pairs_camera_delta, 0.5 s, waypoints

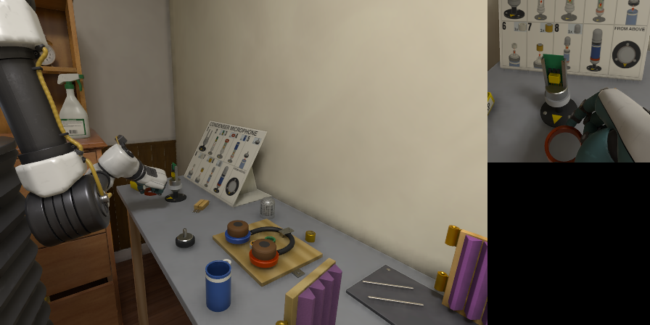R -318 93 916, -31 63 71, 87 -11 48, 30, tips 15 15 124, 15 76 125, 7 44 68, -10 40 61, -21 40 55. Base. Camera 402, 2 -97 -26

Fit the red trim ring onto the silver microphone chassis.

position x=+18 y=-73 z=+8 rotation rx=-0.8 ry=+33.1 rz=+8.9 grip=-15 thumb thumb_x=+1 thumb_y=+12 thumb_z=-1 index index_x=+1 index_y=-12 index_z=-1 middle middle_x=+0 middle_y=+1 middle_z=-4 ring ring_x=+0 ring_y=+1 ring_z=-4 little little_x=+0 little_y=+1 little_z=-2 | base forward=+0 left=+0 turn_left=+0.0
